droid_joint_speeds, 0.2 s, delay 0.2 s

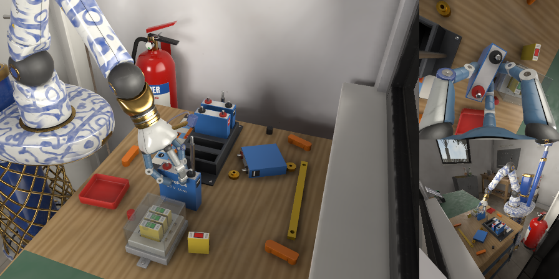R joints 16 21 -2 118 20 18 59, 538 -131 95, 42 -4 -91, -9 -100 0, 36, tips 0 -29 147, 21 13 147, -20 13 147. Torso joints 482. Base. Camera 823 -712 692, -26 75 -61, 94 33 0

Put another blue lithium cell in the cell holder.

[-0.06, -0.08, -0.06, -0.02, -0.05, 0.09, 0.06, 0.96, 0.000, 0.027, -0.016, 0.010, -0.014, 0.012, -0.007, -0.013, 0.008, 0.001, 0.000, 0.000, 0.00]
